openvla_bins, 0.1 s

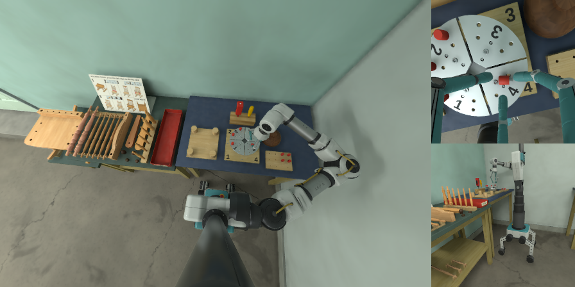R 247 -10 922, 0 30 95, 62 75 -23, 38, tips 0 -26 200, 22 13 200, -22 12 199. Base. Camera 1852, -1 -36 -93

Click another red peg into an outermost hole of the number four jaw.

127 128 128 121 128 103 55 128 128 128 128 128 128 128 128 128 128 128 128
